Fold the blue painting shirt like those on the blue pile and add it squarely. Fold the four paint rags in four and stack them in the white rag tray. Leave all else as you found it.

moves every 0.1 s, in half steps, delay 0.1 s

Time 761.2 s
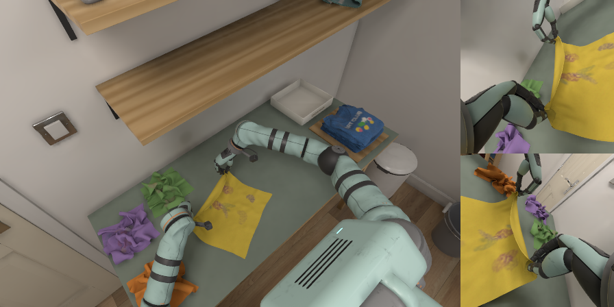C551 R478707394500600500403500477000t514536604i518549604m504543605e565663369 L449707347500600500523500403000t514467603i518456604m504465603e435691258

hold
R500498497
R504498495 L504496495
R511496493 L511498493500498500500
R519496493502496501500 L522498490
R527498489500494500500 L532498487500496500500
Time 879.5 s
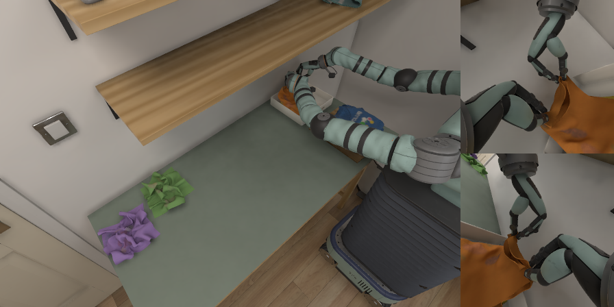C551 R571703525466593512408464517000t514525604i518537604m503537605e669677477 L556704514495592538506538408000t513472604i518461604m503458604e565661403

R522512471480500486500 L520510473480502486500
R521508475485500487500 L519508474483502489500
R517506480488502490500 L515506479488502490500
R511504483490502494500t500512497 L513504485491502492500
R508500491495500496500 L508500491
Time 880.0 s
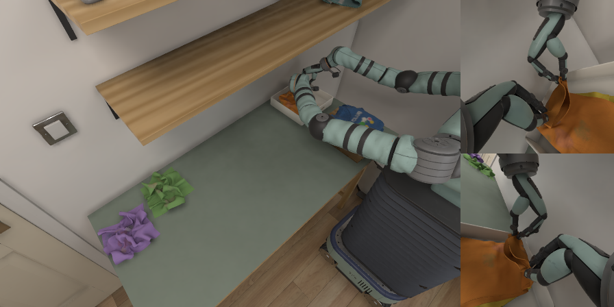C551 R576707519477597498405478522000t514525604i518537604m503537605e670679477 L561707508506597523508523403000t513471604i518461604m503458604e564661402

L504496495498500499500
hold
hold
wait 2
L504496495
hold
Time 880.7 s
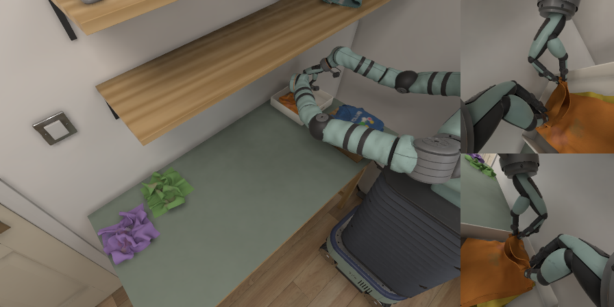C551 R577707519478598497405479523000t514525605i518537604m503537605e670679477 L562707507508597522508521403000t513471604i518461604m503458604e564661402

L504496495
hold
hold
hold
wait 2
R501492496502500501500 L503492497503500503500
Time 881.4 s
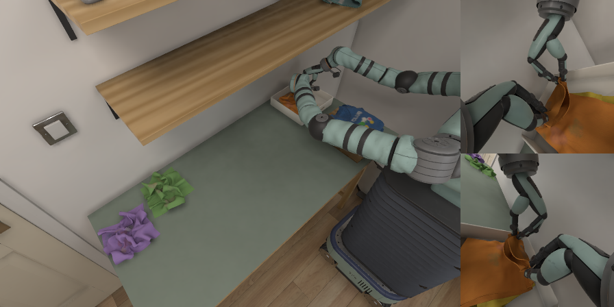C551 R577707519478598497405479523000t514525605i518537604m503537605e670679477 L562707507508597522508521403000t513471604i518461604m503458604e564661402

R501488496505500504500 L504488495505500504500
R504484495508498506500 L502482494508498506500
R507478495511498509500 L502476494512498507500
R505472494512500510500 L506472492514500509500
R505470494512500510500 L506470492515500510500
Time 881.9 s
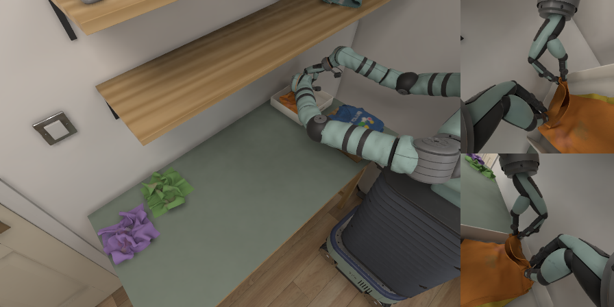C551 R577703518473596504406473520000t514525605i518537604m503538605e673682477 L562704507502596529507529404000t513471604i518461604m503458604e560660398

R505468494512498510500 L506468492514500512500
R505468494515498510500 L506468492514500512500e487496487
R505466491515500510500 L508468491515498510500
R506464492514500512500 L508466491514498509500
R506462492514498512500 L508462491514498509500
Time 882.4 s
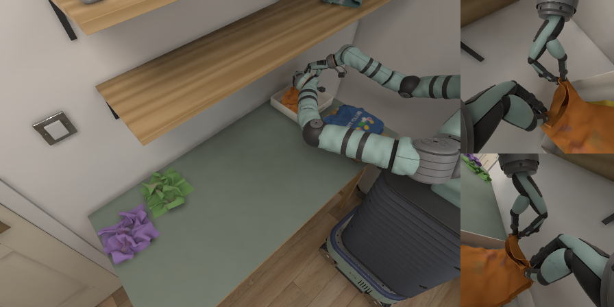C551 R578695517463592516409461515000t514525605i518537604m503538605e677687477 L563695505492591541504542409000t513471604i518461604m503458604e556660393

R508462491512496510500 L511462491514498512500
R510460488512496510500 L513460485514496512500
R512456486512496510500 L515456482512496510500
R515452482512494510500 L520452480512494510500
R520450480512492510500 L522452477512494510500
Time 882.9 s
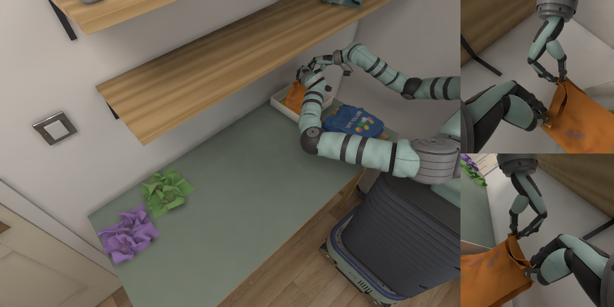C551 R580684515454585525413451507000t514525605i518537604m503538605e682689478 L566684502481584552502553415000t513471604i518461604m503458604e555664388

R521450478512494510500 L523452475512494510500
R521452478512494510500 L526452475511494509500
R522454480511494509500 L526454475509494508500
R522456480508494506500 L525456477509494508500
R525456482506492505500 L528458479508494506500e502496504
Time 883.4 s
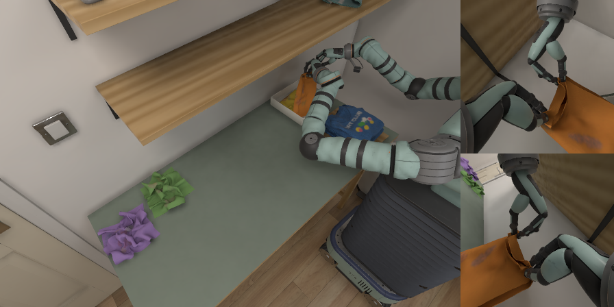C551 R585671510445577531418443496000t514525605i518537604m503538605e687690479 L572671496471576558502561421000t513471604i518461604m503458604e554666386

R527458483505492507500 L531460482505494504500
R527462483503494505500 L530464483505494504500
R527466486503494503500 L528468485505494504500
R522474490503496503500 L523474488
R515480492503496503500 L518482491502498501500
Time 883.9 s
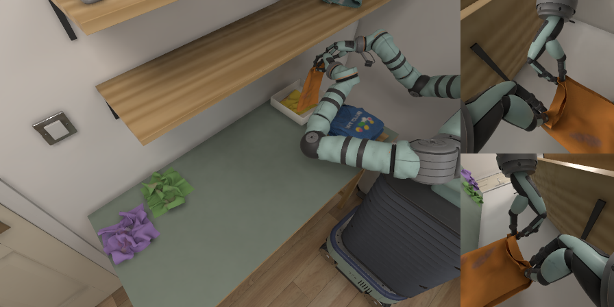C551 R592661506440574531421440489000t514525605i518537604m503538605e691688482 L579662492465572560504565424000t513471604i518461604m503458604e556665388

R508488494 L509490495
L503494497
hold
hold
hold
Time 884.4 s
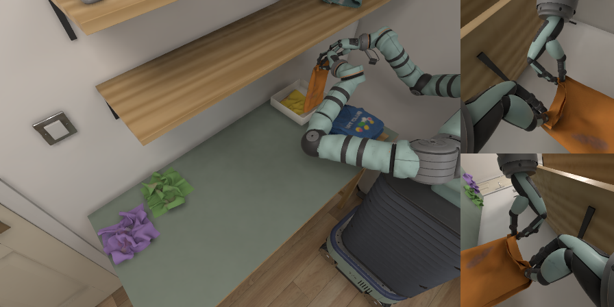C551 R593660506439573530422439487000t514525605i518537604m503538605e692688483 L581661492464571560504566425000t513471604i518461604m503458604e556666389

hold
hold
L501498498
hold
hold
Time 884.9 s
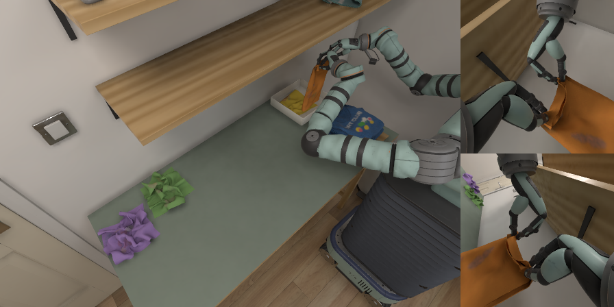C551 R593660506439573530422439487000t514525605i518537604m503538605e692688483 L581661492464571560504566425000t513471604i518461604m503458604e556666389

hold
hold
hold
hold
hold
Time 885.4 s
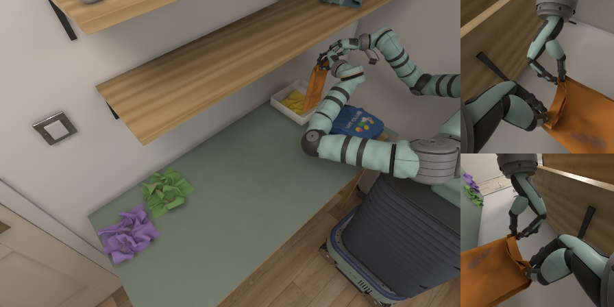C551 R593660506439573530422439487000t514525605i518537604m503538605e692688483 L581661492464571560504566425000t513471604i518461604m503458604e556666389

hold
hold
hold
hold
hold
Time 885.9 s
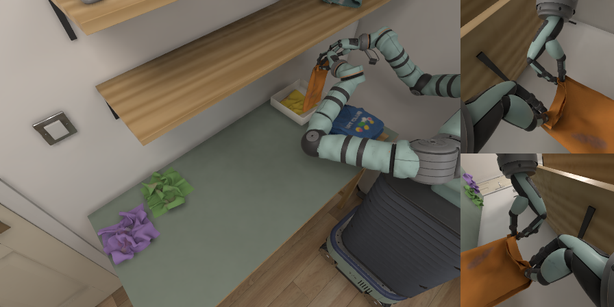C551 R593660506439573530422439487000t514525605i518537604m503538605e692688483 L581661492464571560504566425000t513471604i518461604m503458604e556666389

hold
hold
hold
hold
hold
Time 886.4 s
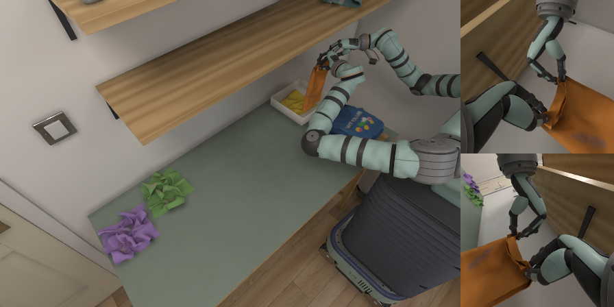C551 R593660506439573530422439487000t514525605i518537604m503538605e692688483 L581661492464571560504566425000t513471604i518461604m503458604e556666389

R499504502 L497504500
R496512505500502500500 L495512503
R494520508 L491520508
R489524509500502500500 L490524512500502500500
R486526514500504500500 L486526517500504500500
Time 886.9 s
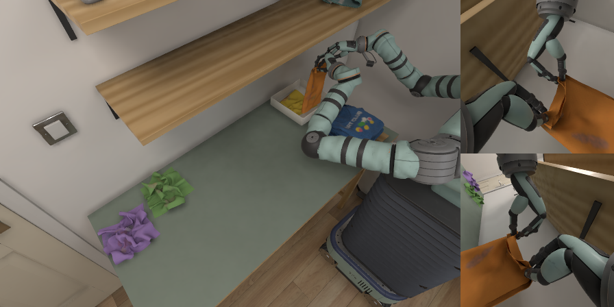C551 R591664508439573531421439488000t514525605i518537604m503538605e692690481 L579665494464571560504565424000t513471604i518461604m503458604e556668389

R483526520498504499500 L482528521500504500500
R481524523e481502492 L478526523498504499500
R479524525498504499500 L477522525497504497500
R479522525498504499500 L475522526e502490510
R478522526498504499500 L477522528498502499500
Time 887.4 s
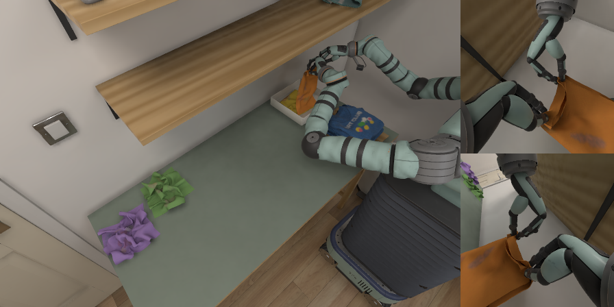C551 R586672515441574532420440492000t514525605i518537604m503538605e688690480 L572674501467573560502564423000t513471604i518461604m503458604e557667389

R478522523497504497500 L478520526497504497500
R478522523497504497500 L477522525497504497500
R478522523497504497500 L477524525498502496500
R478524523497504497500 L477524525498504496500
R479524522498504496500 L475522523497504497500
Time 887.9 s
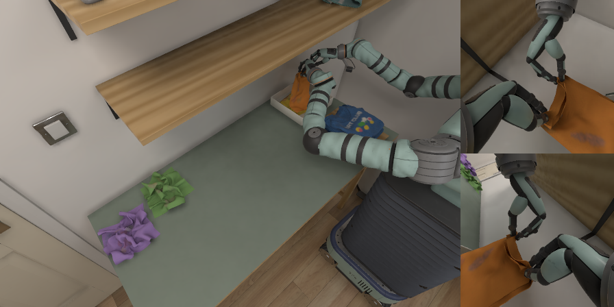C551 R579680522444577531419442497000t514525605i518537604m503538605e682687479 L565681509471575559501562422000t513471604i518461604m503458604e559666393

R479524522498504496500 L476522522497504497500
R479522522497504497500 L478524523497504497500
R478524520497504497500 L478526523497502497500
R479526519497504497500 L476526522495502496500
R479524519495504496500 L478526520495504496500
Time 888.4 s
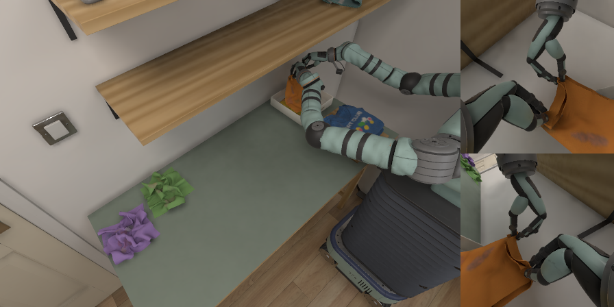C551 R572688528448579531417445501000t514525605i518537604m503538605e675682479 L558689516476578557501559419000t513471604i518461604m503458604e562664398

R478524520494502495500 L478526520495504496500
R479526519495502496500 L479526519494502495500
R483524517495504496500 L480526517494502495500
R486520514495504496500 L483524514494502498500
R489514509497502497500 L491518508494502498500
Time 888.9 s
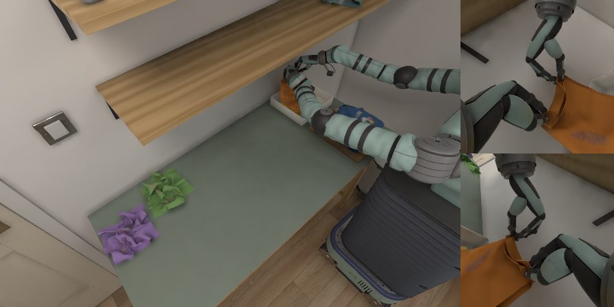C551 R566696534452583527415448506000t514525605i518537604m503538605e665671478 L552698522481582554500555416000t513471604i518461604m503458604e569657408

R495510503497502497500 L495508503497500497500
R502506494497502495500 L498498496497500497500
R509502486494502492500 L506500487494500495500
R512504479489502491500 L512506479488500493500
R515508476486502488500 L515512473483502489500
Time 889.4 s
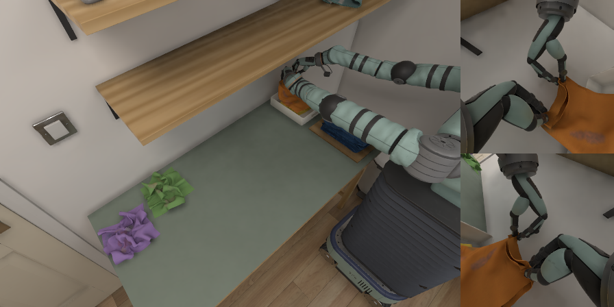C551 R565700533457587523412454510000t514525605i518537604m503537605e663668477 L551700522486586549502550413000t513471604i518461604m503458604e574648413

R519510474483502486500 L516512469480502486500
R522512471479502485500 L515512466479502485500
R523512467479502485500 L518514463478500486500e517472511
R523512467480502486500 L520514464478500486500e509482505
R521512468480502486500 L518512466480502486500e506488502
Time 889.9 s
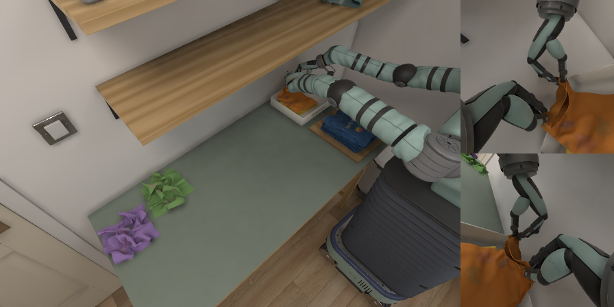C551 R571704526470595507407469519000t513525605i518537604m503537605e666672478 L556705514499595532507532406000t513471604i518461604m503458604e578638416

R520508473482500487500 L520510470482502487500e506492502
R516506477488500490500 L516508474485500490500e504498501
R513502482491500492500 L511504481490500494500
R509500489 L507500488495500496500
R505498494
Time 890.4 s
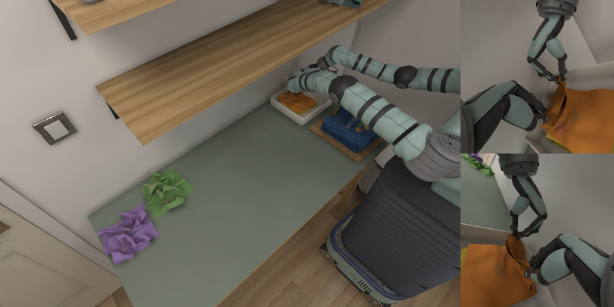C551 R575707521478598497405480522000t513525605i518537604m503537604e667674478 L560707509507597522508521403000t513471604i518461604m503458604e579635416

hold
hold
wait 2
R504494495 L504494495
hold
L502496494
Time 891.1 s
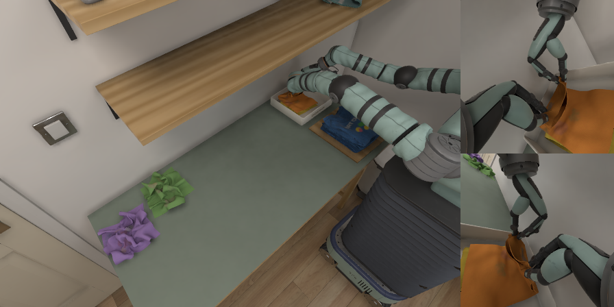C551 R575707521478598497405480522000t513525605i518537604m503537604e668674478 L560707509507597522508521403000t513471604i518461604m503458604e579634416

hold
hold
hold
R505498491498502499500 L505500491498502499500
R509502486497502497500 L507504488497502497500
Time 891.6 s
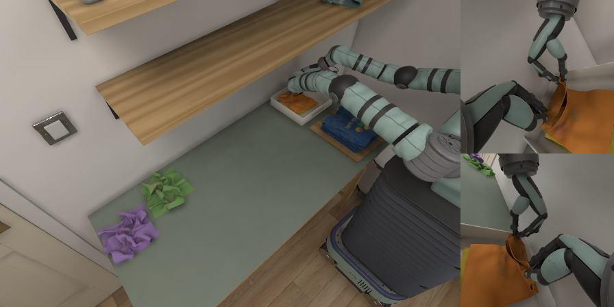C551 R575707520479598497405480523000t513525605i518537604m503537604e668674478 L560708509508597521507520402000t513471604i518461604m503458604e579634416

R513508485495502496500 L510508485494502498500
R514514483494502495500 L513512482493502496500e499510502
R514516483492502494500 L514514483493502496500e496514499
R514520483492502494500 L511518483491502495500e500520503
R514522483494502492500 L510520485491502495500e505524504
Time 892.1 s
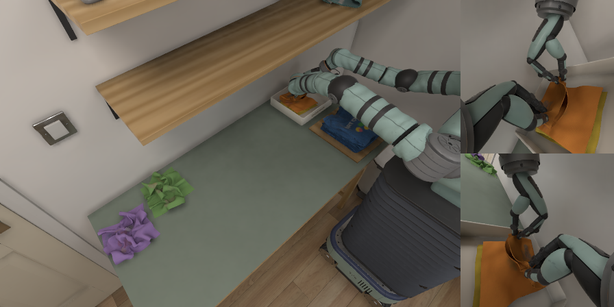C551 R578712516484598491404486526000t513525605i518537604m503537604e670679478 L563712505512598514506513401000t513471604i518461604m503458604e578635416

R512524486495504493500 L509524486491502498500e505530504
R509524486495504493500 L507526488493504499500e505534504
R507528488498502493500 L508528491493504499500e506538502
R506528492498502493500 L506528492493502499500e508542506
R504526495498502493500 L504526495493500499500e510546506
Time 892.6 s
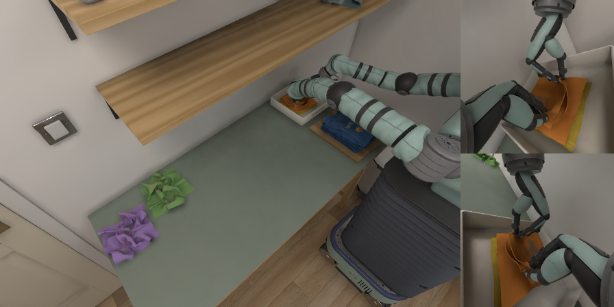C551 R580720514490599488404494529000t513525605i518537604m503537604e670681476 L565720503514599506504506400000t513471604i518461604m503458604e579642417

R503524497498500493500 L503526497494500500500
R500522497498500493500 L503522497494500500500
R500516497500500494500 L501516498494500500500
R503510497501500496500 L501510496
R504504498 L502504494499500502500
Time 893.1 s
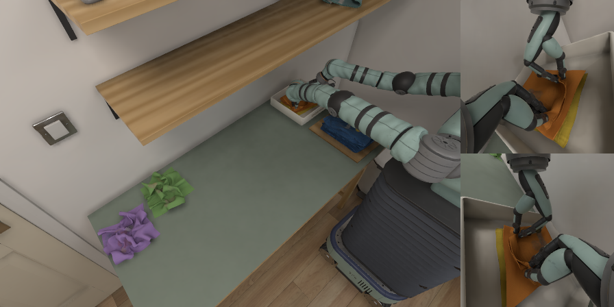C551 R580727514496599487404500529000t513525605i518537603m503537604e666678475 L565727503514599501504500400000t513471604i518461604m503458604e582652418

hold
L501496496500500500500
hold
hold
hold
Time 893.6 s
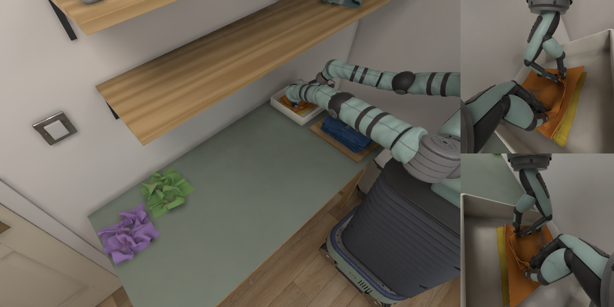C551 R580727514496599487404500529000t513525605i518537603m503537604e666678475 L565727503514599500504500400000t513471604i518461604m503458604e582653418

hold
R504498495498500499500t500510497i499497499m500500499 L504498495t501493498i499504498m500499500
Rt500502499i500509502m500511502 L504498495497500500500t500500499i500494501m500493501
R503498497500500497500t500493500i500522502m500519502 L502498494t500507501i500483502m500486502
R504496495500500497500t500489500m500520501 L502498491497500500500t500510501i500481501m500486501
R505496494t500489500i499520499m501515499 Lt500511501i499485500m500485501
R507496495500500497500m500513499 L504496493498500499500t500508500m501488500
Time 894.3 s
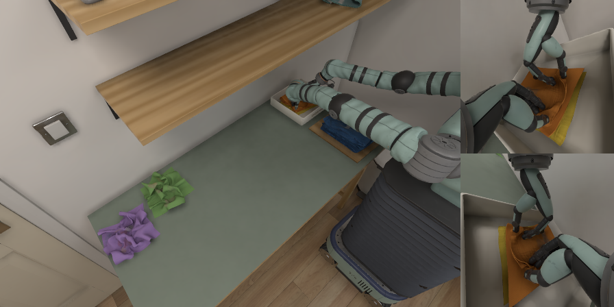C551 R581727514498599486404502529024t513519604i518555606m503555606e666677475 L565727503514599498504498400019t513477604i518445606m503446604e583655418

R508496496t500498500i500506500m500507500 L504496493t500506500m501490501e498518496
R507496495 L502498491499500502500t500502500e494510495
R507496495 L502498488t500499500e493502496
R509496495 L503496487t500497500i500501500m500496501e491494498
R511496493 L503496487t500493499i500503499m499500500e493494496
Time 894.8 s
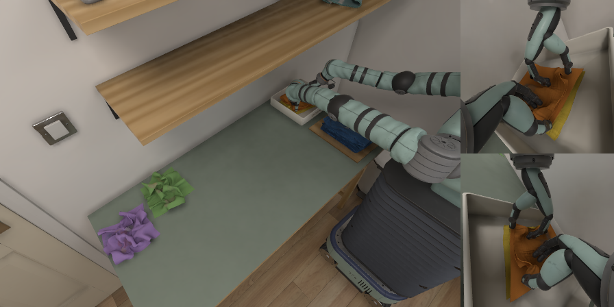C551 R582727513499599486404503529036t513515604i518564606m503564605e667678475 L565727502514599497504497400032t513483604i517440605m504436605e581653417

R512498495 L506496487t500490499i500506499m499504500e490494497
R512496495m500499500 L504498485498500499500t501490498i500506498e488494495
R511496493 L502496486i500505499m500504499e490496497
R509492495 L502492488m500503500e493496496
R507484495 L504486493t500501501i500500501m500502500
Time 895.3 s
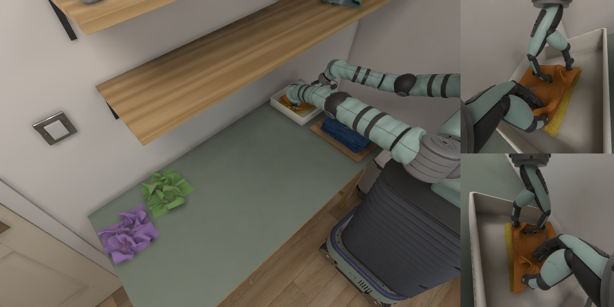C551 R584727513499599486404503529036t513515604i518564606m503564605e670682476 L565727500514599497504496400016t514471602i517447604m503439604e578649416

R507480495 L505480491t499503501i500499501
R508478494 L503476490t499504501
R507478495 L504478493
R504482495 L504482493t500502501
Li500499501
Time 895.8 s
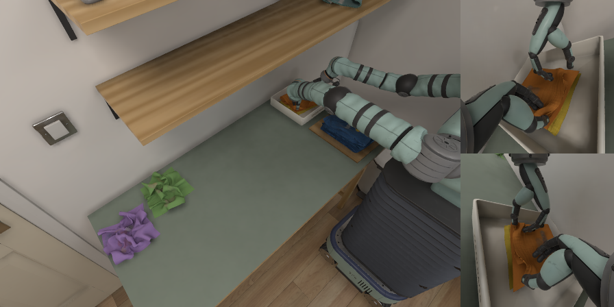C551 R586723512499599486404503529036t513515604i518564606m503563605e672682476 L566723499514599497504496400019t513475603i517446605m503440605e576643415

Lt500506501i500494501m500500501
R503496497
Lt500505500
Rt500502500i500496500m500497500 Lt500496500i500505500m500503500
R500496494500502500500t500505500i500494500m500495500 L501496498502500501500m500506500
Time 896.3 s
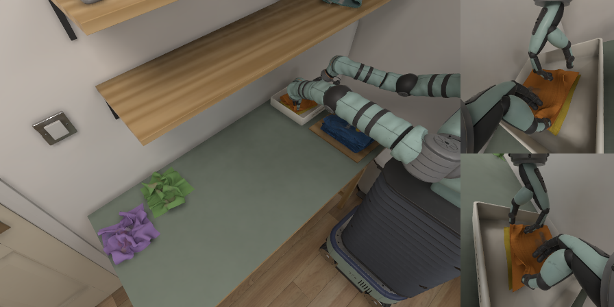C551 R586722512499599486404503529035t513515604i518563606m503563605e672682477 L566722499514599497504496400028t513480604i517441606m503440605e576643415

R496496492502506501500i500494500m500495500 L500496500502498501500
R495498488503508503500t500504500i500494500m500495500 L502496501503498503500i500503499m500501499
R495496488503510503500t500503500i500495500m500495500 L502496504503498503500t500494499i500505499m500502499
R493496486503514503500t499503500 L502498504503496503500t500499500i501500500m500502500
R492498488503514505500t499504500 L500500503505496504500i500499500
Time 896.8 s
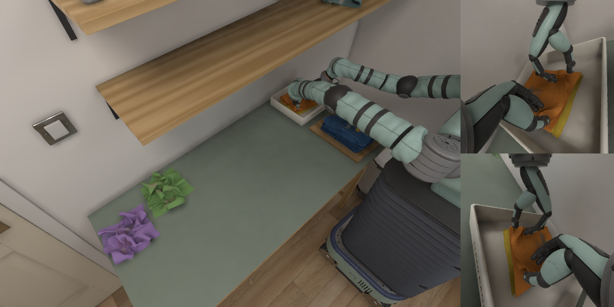C551 R584722510497599488407501536022t513521604i518555606m503556605e673685475 L565722500513599499505498400013t513473604i517449605m503445605e577643415

R493498489503514505500t499500500 L500498500506496502500
R495498491505514504500t500504499i500497499m500498499 L501500498504496501500i500499500
R496498492505514504500t500501500i500500499m500499500 L501502498503496503500t500501500
R498498493505514504500t501503500i500499500 L503508497
R501506496503510503500t501505499i500497499m500499500 L503512497
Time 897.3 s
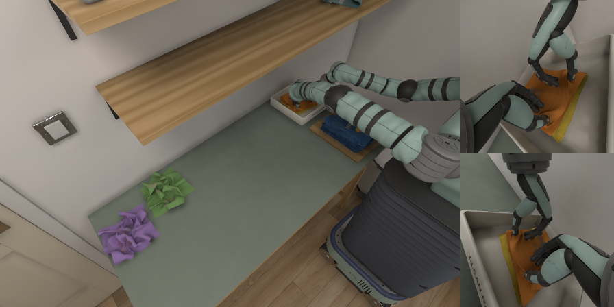C551 R582723508491599493413496548016t513524604i518552605m503553605e674689473 L565724501510599503509502400015t513474604i518447605m503447605e577644415

R501516498502506501500t501510498i499494499m500497499 L501514496
R500518500t500499500i500502500m500501500 L501510496
R500518500t499496501 L503508497
R501510498
Lm500499500
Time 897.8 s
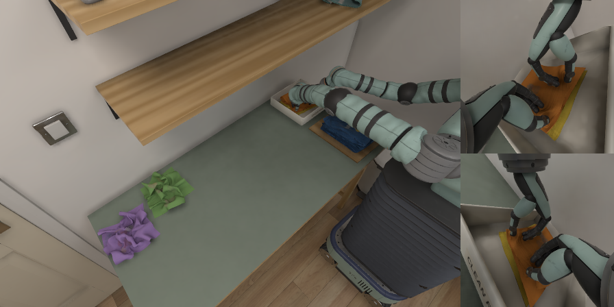C551 R581727508490599494415495552014t513527604i518553605m503553605e674690472 L565727501510599503509502400015t513475604i518447605m504447605e577647416

hold
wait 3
R500498500 Lm500499501
hold
R500496500
hold
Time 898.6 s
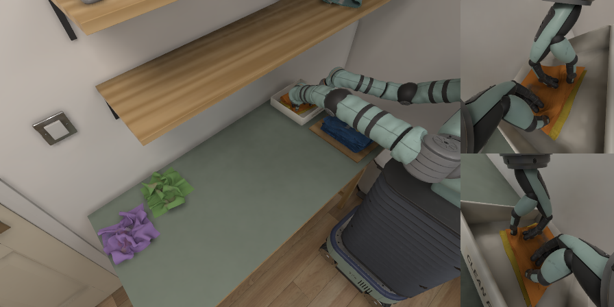C551 R581728508490599494415495552016t513525604i518554605m503554605e674690472 L565727501510599503509502400015t513475604i518447605m504447605e577647416

Rt500499501
R501498498500498500500t500495500i500503500m500504500 Lt500503500i500497500m500496500
R504498498500492500500t501489500i500509500m500510500 L502498494t500510500i500491500m500489500
R507496501500488500500t501484499i500512500m500515500 Lt500512500m500488500
R507496501500486500500t500488500i500509500m500511500 L502498494t500511500m500489500
R507496498500484500500t500496500m500504500 L502498494t500508500m500492500
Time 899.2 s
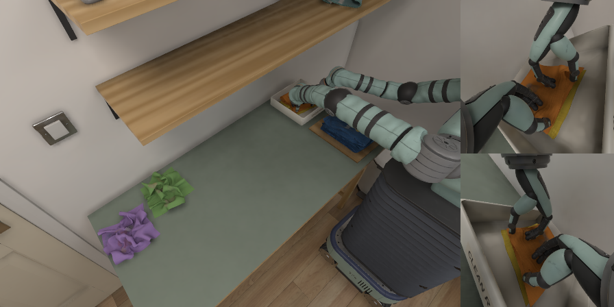C551 R582728509490599493411495546038t513513604i518563605m503565605e675689473 L565728501510599503509502400032t513483604i518439605m504438605e577646415

R507498498500484500500t500501500 L502496494t500501500m500495501
R507498498500484500500t500503500 L502496494t500497500m500496501
R507496498500484500500m500499500 L501496493t501491500i500503500m500501501
R508496499500484500500 Lt500497500i500500501
R507496501500484500500 L502498494i500499500m500505500
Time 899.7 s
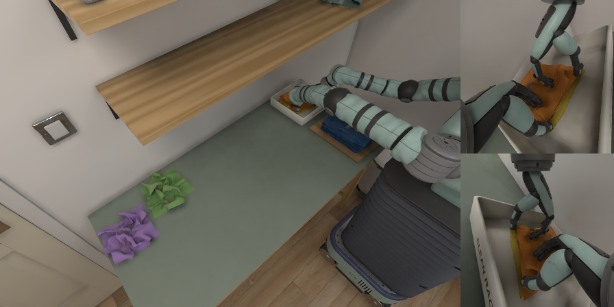C551 R583728509492599492405495532041t513513604i518566605m503566605e675688474 L565727500510599503509502400033t513482604i518439605m504433605e576645415

R506496500500484500500 L504498493t500497500i500503500m500502500
R507496498500484500500 Lt500492499i500506499m500503500
R505496497500484500500 L501496493500498500500
R505492497 L501492493t500496499
R505486497498498499500 L502486494t500499500m500502500
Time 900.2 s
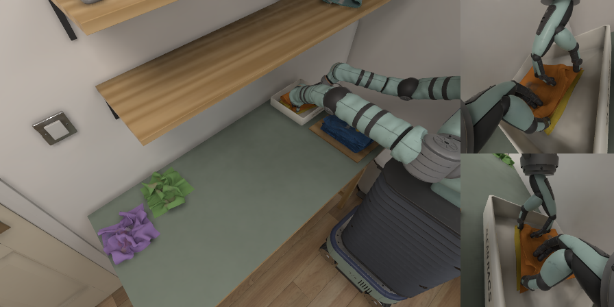C551 R585728509493599491402495518041t513513604i518566605m503566605e675686475 L565727499510599503510502401023t513476604i518444605m504437605e576644415

R505478497 L502478494t500501500
R507474495 L504474493
R507478495 L504476493
R504482495 L502482494t500501501
L503490497
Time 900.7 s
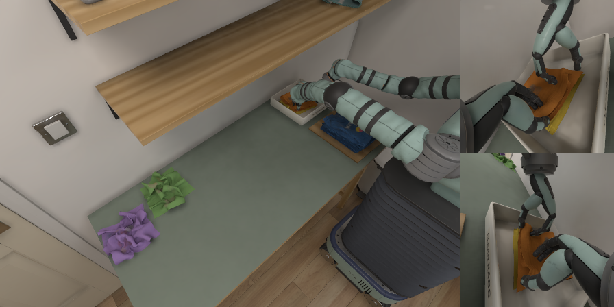C551 R586723509494599490402495517040t513513604i518566605m503566605e676686477 L566723498510599503510502401022t513477604i518444605m504438605e575638414

Lt500501501
hold
hold
Lm500501500
Lt500504500i500495501
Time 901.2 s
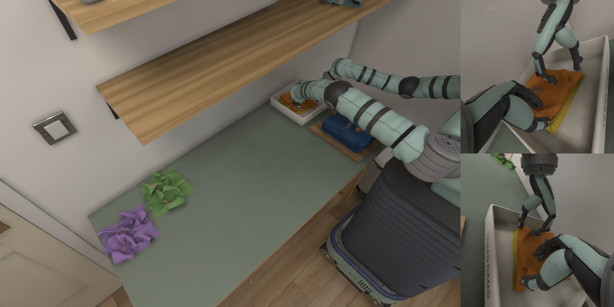C551 R586722509494599490402495517040t513513604i518566605m503566605e676686477 L566722498510599503510502401024t513478605i518444605m504439605e575638414

Lt500506500i500494501m500499500
hold
hold
R502490501503500503500t500505500i500495500m500495500 L501490496504502501500t500499500i500500499m500501500
R502484504505502507500 L501486496509502502500t500499500i500501500
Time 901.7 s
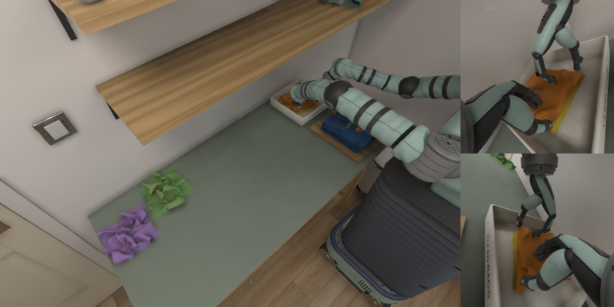C551 R586722509493599491402495517039t513514604i518565605m503565605e677686477 L565722498510599504509503400032t513483605i518439605m504438605e574637413

R502478507505504509500 L501480493512504502500
R501472511507504514500t500504500m500499500 L501476493515504504500
R501468514508504515500t499501500m500499500 L500472494516504506500
R503468513510504516500t500502500i500498500 L498470493519506505500
R502468510510504516500t500499500i500499500 L499468492519506505500
